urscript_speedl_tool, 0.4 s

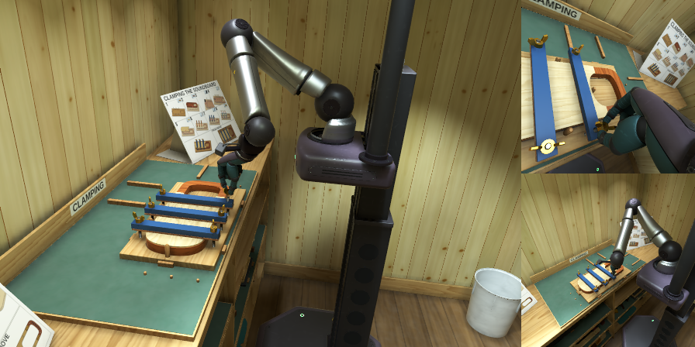R -71 524 1061, 0 100 0, -63 0 78, 5, tips 16 32 124, 16 60 125, 7 44 65, -10 41 58, -21 41 53. Base. Camera 647, 2 41 91, 100 -5 0

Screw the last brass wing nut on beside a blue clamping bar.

speedl(in_tool([0.000, 0.000, 0.000, 0.00, 0.00, 0.00]), a=5)
rq_move(255)
set_thumb([0.000, 0.009, 0.000])
set_index([0.002, -0.011, -0.005])
set_middle([0.000, 0.000, -0.005])
set_ring([0.000, 0.004, -0.006])
set_little([0.000, 0.002, -0.003])
set_base([0.000, 0.000, 0.000])
